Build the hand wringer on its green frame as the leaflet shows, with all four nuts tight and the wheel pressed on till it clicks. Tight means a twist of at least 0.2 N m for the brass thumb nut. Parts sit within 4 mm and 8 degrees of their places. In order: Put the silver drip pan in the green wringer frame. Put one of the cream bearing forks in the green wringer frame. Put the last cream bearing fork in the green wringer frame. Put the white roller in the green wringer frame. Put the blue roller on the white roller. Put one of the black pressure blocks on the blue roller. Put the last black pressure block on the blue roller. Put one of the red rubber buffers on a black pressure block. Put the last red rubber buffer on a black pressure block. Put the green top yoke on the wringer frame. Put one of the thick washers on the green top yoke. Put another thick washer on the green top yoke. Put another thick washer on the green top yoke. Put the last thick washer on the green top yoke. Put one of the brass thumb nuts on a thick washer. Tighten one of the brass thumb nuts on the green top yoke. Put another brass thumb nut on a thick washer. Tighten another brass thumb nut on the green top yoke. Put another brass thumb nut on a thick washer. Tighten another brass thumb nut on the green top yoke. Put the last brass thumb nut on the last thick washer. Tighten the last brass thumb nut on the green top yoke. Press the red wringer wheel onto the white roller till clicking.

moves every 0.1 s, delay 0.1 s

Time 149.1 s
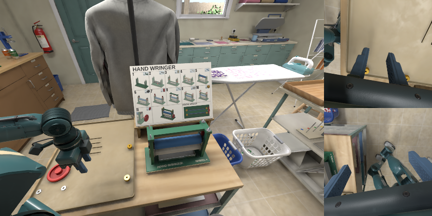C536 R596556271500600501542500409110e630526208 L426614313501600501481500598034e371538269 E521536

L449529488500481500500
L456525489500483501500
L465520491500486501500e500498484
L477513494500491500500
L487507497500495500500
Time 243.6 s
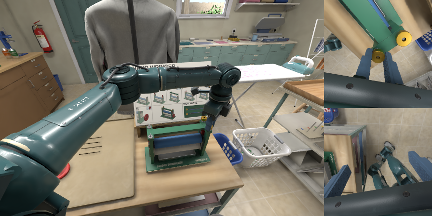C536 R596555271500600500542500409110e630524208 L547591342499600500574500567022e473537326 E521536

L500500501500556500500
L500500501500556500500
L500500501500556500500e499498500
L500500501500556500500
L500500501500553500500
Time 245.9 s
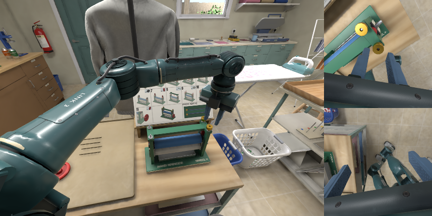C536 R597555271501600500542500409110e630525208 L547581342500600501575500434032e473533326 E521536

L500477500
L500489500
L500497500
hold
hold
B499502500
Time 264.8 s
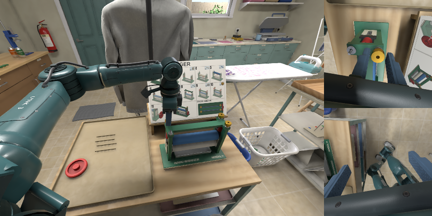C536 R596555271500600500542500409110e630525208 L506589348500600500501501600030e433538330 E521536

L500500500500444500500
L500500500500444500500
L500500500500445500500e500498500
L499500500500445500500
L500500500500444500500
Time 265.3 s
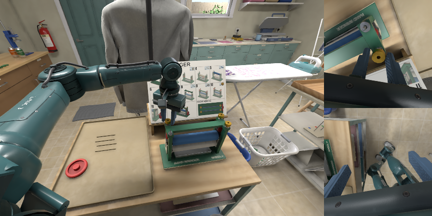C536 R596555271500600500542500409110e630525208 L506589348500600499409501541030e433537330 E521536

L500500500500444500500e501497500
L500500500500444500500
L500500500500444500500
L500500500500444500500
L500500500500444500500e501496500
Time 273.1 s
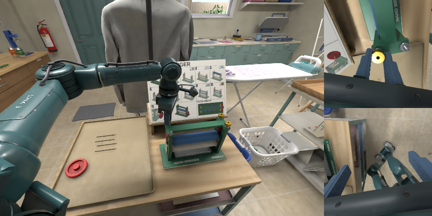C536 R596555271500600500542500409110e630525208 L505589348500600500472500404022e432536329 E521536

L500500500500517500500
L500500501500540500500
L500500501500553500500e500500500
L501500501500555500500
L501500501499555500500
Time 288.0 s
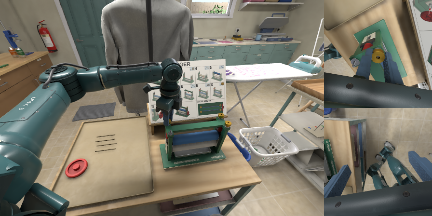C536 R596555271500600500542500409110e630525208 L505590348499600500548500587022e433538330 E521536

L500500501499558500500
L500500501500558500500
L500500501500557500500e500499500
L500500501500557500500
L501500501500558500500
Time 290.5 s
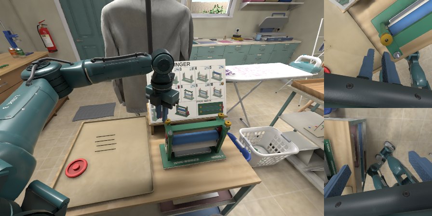C536 R596555271500600500542500409110e630525208 L497582343500600501581500441011e423535327 E521536

L449521472499488500500
L449522472499488500500
L448522472499488501500
L449522473499488501500
L449521473500488500500
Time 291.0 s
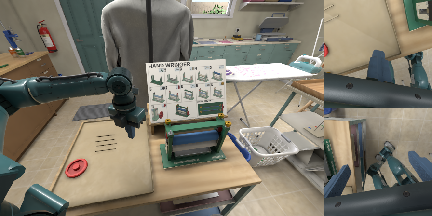C536 R596555271500600500542500409110e630525208 L469592329500600501592500460000e396540311 E521536

L450521473500488500500
L450521473499488500500
L450521473499489500500
L450521474500489500500
L450521473500488500500e485492430
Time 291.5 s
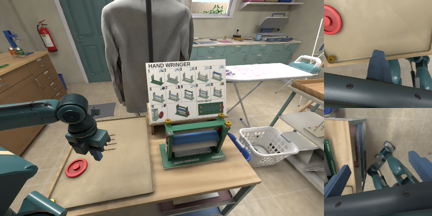C536 R596555271500600500542500409110e630525208 L443602315500600500598500480000e374540279 E521536

L450520473500488501500
L451520474500488500500
L452520475500488500500e505487442
L456519477500489500500e508489453
L465515481500492500500e508492466
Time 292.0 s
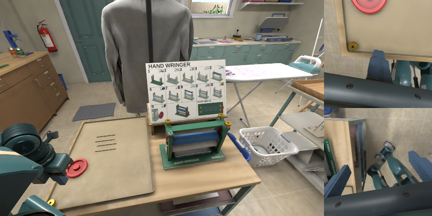C536 R596555271500600500542500409110e630525208 L416614301500600500600500502000e371534243 E521536

L474510487500494501500e506494479
L483506492500496501500e504497488
L489504495499497500500
L495502497
L498501499
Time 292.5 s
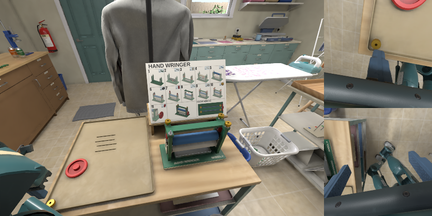C536 R596555271500600500542500409110e630525208 L400621293500600500599500515000e374531231 E521536

hold
hold
L500510500
L500519499
L500520499
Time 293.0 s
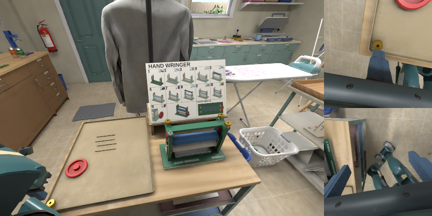C536 R596555271500600500542500409110e630525208 L399623292500600500599500516000e373531232 E521536

L500515500e498508507
L501512500
L500511500
L500511500
L500510500
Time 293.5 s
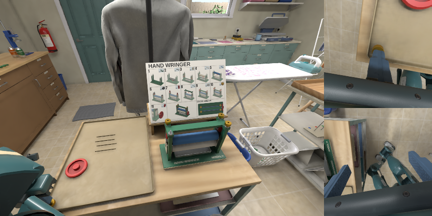C536 R596555271500600500542500409110e630525208 L399632292500600500599500515000e372534236 E521536

L500506500
hold
hold
L500501500
hold
L500502500
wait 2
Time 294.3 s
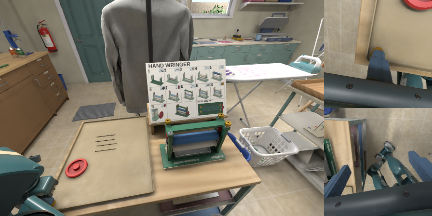C536 R596555271500600500542500409110e630525208 L399634292500600500599500515000e371534239 E521536

L499502504
L499502508
L498502510
L498502510
L498502511
L498502510e499507505
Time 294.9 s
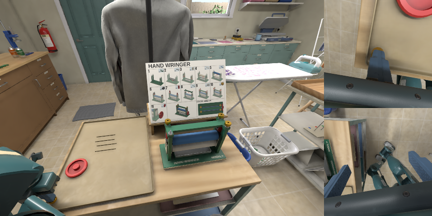C536 R596555271500600500542500409110e630525208 L399634296500600500599500515000e371535242 E521536

L499502507e499505502
hold
hold
hold
L499489501
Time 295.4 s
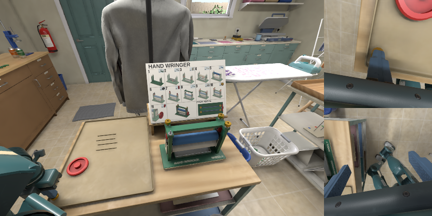C536 R596556271500600500542500409110e630525208 L398634298500600500599500515000e370537243 E521536

L499478501501498500500
L500480500500489500500
L501490500500480500540e501502491
L501496500500473500540e501506493
L500498500500470500539e501506495
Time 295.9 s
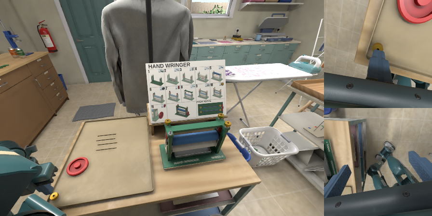C536 R596555271500600500542500409110e630525208 L398627298500600500595500531002e371536238 E521536

L500498500500469500500
L500498500500469500500e501506496
L499498500499468500500
L500498500499468500500e500507495
L500498501500469500500
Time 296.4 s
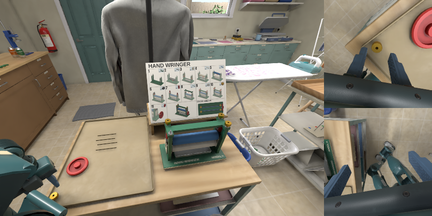C536 R596555271500600500542500409110e630525208 L398625298500600500562500579041e372538236 E521536

L500498500500469500500e501507496
L500498499500469501500
L500498500500470501500e501506496
L500498501500475500500
L500499500500480499500
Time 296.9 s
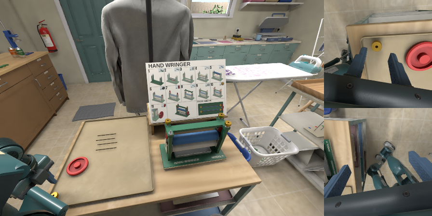C536 R596555271500600500542500409110e630525208 L398624298499600500507500600041e372542233 E521536

L500499500500487500500
L500500500500493500500
L500500500500497500500
L500500500e501505499
Le501504500
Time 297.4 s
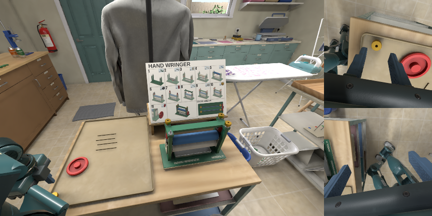C536 R596555271500600500542500409110e630525208 L398624298500600500485500599041e373542233 E521536

hold
hold
hold
hold
L500509499
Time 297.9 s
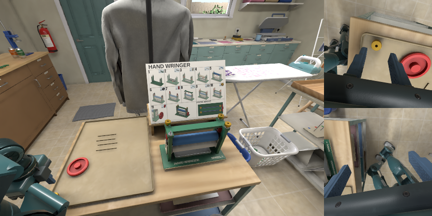C536 R596556271500600500542500409110e630525208 L398625298500600500485500599041e373544233 E521536

L500518498500499500500
L500521498
L501520499500500499500e498504506
L501518499e499506507
L500515500e499505506
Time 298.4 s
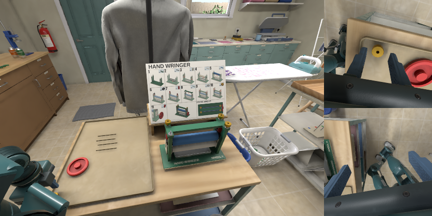C536 R596555271500600500542500409110e630525208 L398633297500600500484500599041e372545236 E521536

L500508500
hold
hold
L500500500500500500460
hold
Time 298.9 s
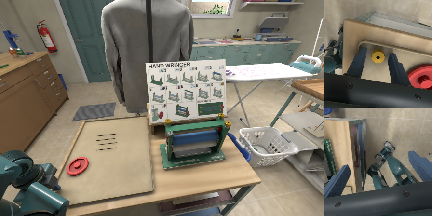C536 R596555271500600500542500409110e630525208 L398637297501600500484500599041e372546237 E521536

hold
hold
hold
hold
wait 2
L501487500
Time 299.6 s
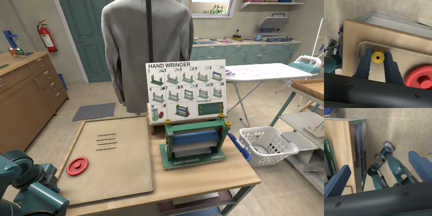C536 R596555271500600500542500409110e630525208 L398637297501600500484500599024e372546237 E521536

L504473502500498500500
L518469506500489501500e500501500
L535471512499479501500e496509516
L546473517499472500500e494510534
L552474518500469500500e495509548
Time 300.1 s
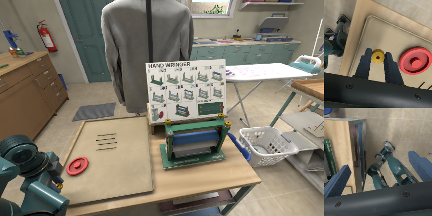C536 R596555271500600500542500409110e630525208 L409623301500600500463500593024e371546238 E521536

L554474518500468500500e498506559
L554474519500467499500
L554474519500466499500
L554474519500466500500
L554474519500467500500
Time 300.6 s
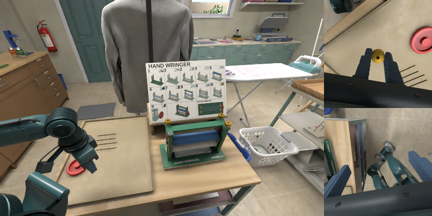C536 R596555271501600500542500409110e630525208 L439608311500600500416500554024e372546272 E521536

L555475519500467499500
L555475519500466499500
L555474520500466499500e546470552
L555474520500467499500
L555474520500467499500
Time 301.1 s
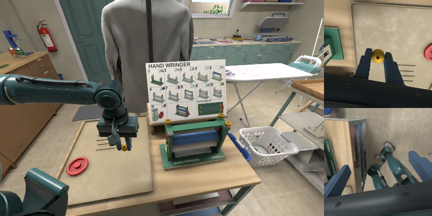C536 R596555271501600500542500409110e630525208 L469594322500600500400500495024e393531308 E521536

L554475519500467499500
L552475519501467500500
L550478518501469500500e550480517
L547482517501473499500e546483512
L536491513500479499500e537491508
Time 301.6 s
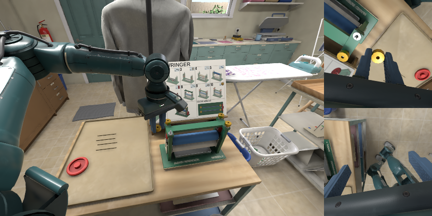C536 R596555271501600500542500409110e630525208 L498581332499600500421500439024e422519323 E521536

L525498509500485499500
L512501505501492500500
hold
hold
hold
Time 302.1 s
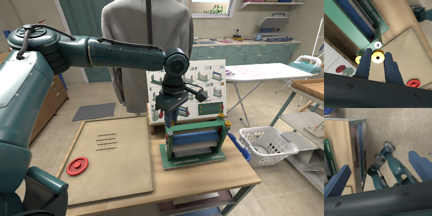C536 R596555271500600500542500409110e630525208 L508580335500600500433500425024e434516326 E521536

hold
hold
L501507500500500499500
L501513501499499499500
L501515500
L501512500
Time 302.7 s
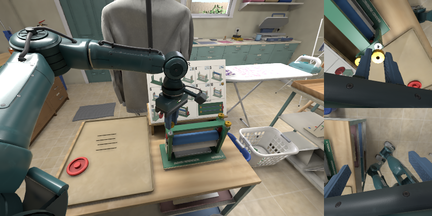C536 R596555271500600500542500409110e630525208 L508582335501600500433501425024e433518326 E521536

L500510500
L500508500
hold
L500501500
L500500500
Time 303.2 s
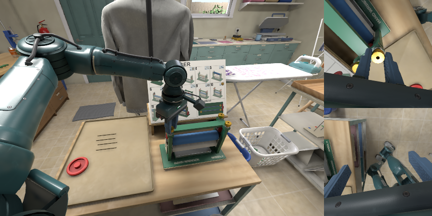C536 R596555271500600500542500409110e630525208 L508587335501600500434500425024e434520327 E521536

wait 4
L500503500
L500506500
hold
hold
hold
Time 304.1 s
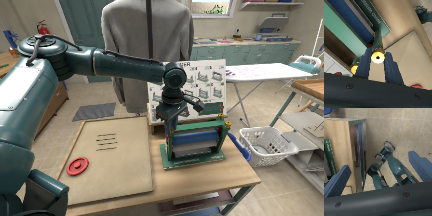C536 R596555271500600500542500409110e630525208 L508589335501600500434500425024e434521327 E521536

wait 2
L500502500500524499500
L500502500500548499500e499505501
L500502500500557500500
L500502500500558500500
L500502500499558500500e499505501
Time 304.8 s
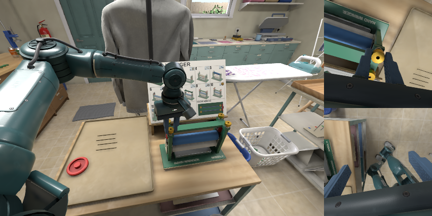C536 R596555271500600500542500409110e630525208 L508589335501600500402501483024e434522328 E521536

L500502500499558500500
L500502501500558500500
L500502501500558500500e500505501
L500502501499557500500
L500502501499557500500
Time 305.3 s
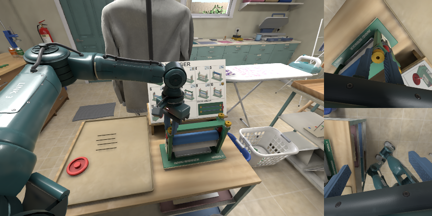C536 R596555271500600500542500409110e630525208 L508589335500600499439500579024e433525328 E521536

L500502501500558500500e500504501
L500502501500558499500
L500502501500558500500
L500502501500558500500e502504501
L500502501499558500500
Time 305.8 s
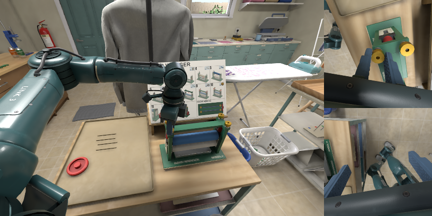C536 R596555271500600500542500409110e630525208 L507589335499600500541500591024e433528329 E521536

L500502501499558500500
L501501501500558500500e499502500
L501501501500558500500
L501501501500558500500
L501501501500557500500e498502500
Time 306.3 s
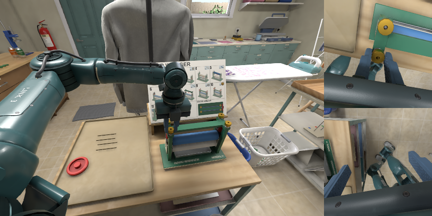C536 R596555271500600500542500409110e630525208 L508589335499600501600501506024e433530329 E521536

L501501501500557500500
L501501501500558500500
L501501501500558500500e498502500
L501501501500554500500
L501501501500534500500
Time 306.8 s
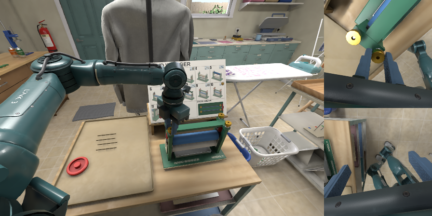C536 R596555271500600501542500409110e630525208 L508589335500600501553501415024e433531329 E521536

hold
L501501501500502500500
hold
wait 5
L501501501500500500514
L501501501500500500506
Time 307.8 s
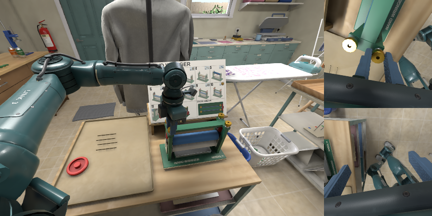C536 R596555271501600500542500409110e630525208 L508589335500600501535501406024e433532329 E521536

hold
hold
L500500500500491500500
L500500500500470500500
L500500500500452500500e501497500
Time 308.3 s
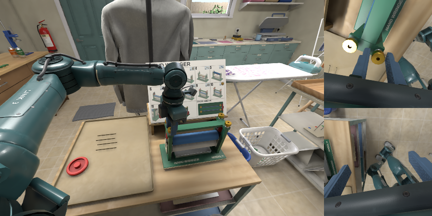C536 R596555271500600500542500409110e630525208 L508589335500600501537501407030e433532329 E521536

L499500500501445500500
L499500500501444500500
L499500500500444500500e499495499
L500500501500444500500
L500500501500444500500
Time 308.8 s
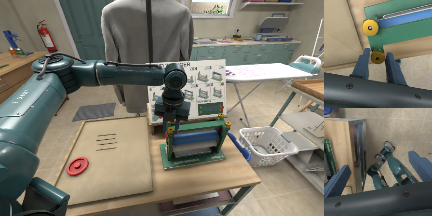C536 R596555271500600500542500409110e630525208 L508590335499600501596501473030e433531329 E521536

L500500500500444500500e501497500
L499500500500444500500
L500500499501444500500
L500500499500445500500e500495499
L500500500500445500500
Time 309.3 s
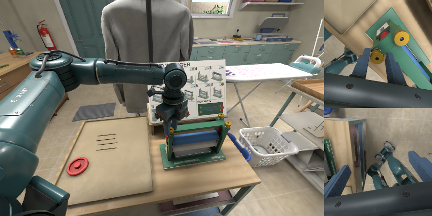C536 R596555271500600500542500409110e630525208 L507590336499600500570501571030e433529329 E521536

L499500500500444501500
L500500499500444500500e500495499
L500500499500444500500
L500500500500444500500
L500500500500444500500e500495499
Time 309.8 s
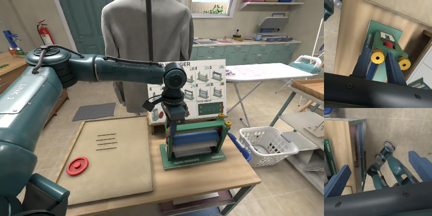C536 R596555271500600500542500409110e630525208 L507589335500600499463501593030e433526328 E521536

L500500500500444500500
L501500499500445500500
L500500499500445500500e501494499
L500500500500444500500
L501500500500444500500
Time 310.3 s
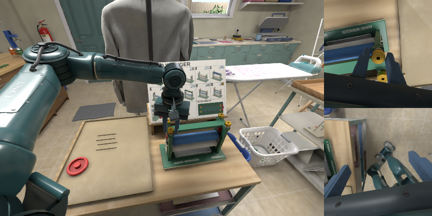C536 R596555271500600500542500409110e630525208 L508589335501600499401501514030e433524328 E521536

L501500500500444500500e501492498
L500500501501444501500
L500500500501445501500
L500500500500453500470
L500500500500475499500
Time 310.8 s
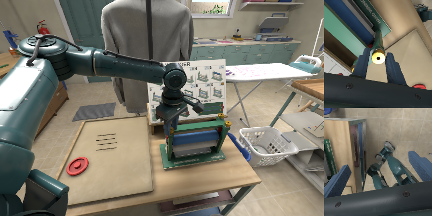C536 R596555271500600500542500409110e630525208 L508589335500600500431501427030e434521327 E521536

L500500500500493500500
L500500501500499500500
L500500500500509500500
L500500500500531500500e500500500
L500500500500549500500
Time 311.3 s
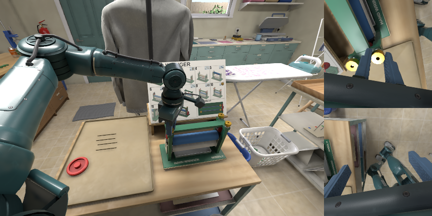C536 R596555271500600500542500409110e630525208 L508589335501600500454501411024e434521327 E521536

L500500500500555500500
L500500500500556500500
L500500500499556500500e499504501
L500500501499556500500
L500500501500556500500
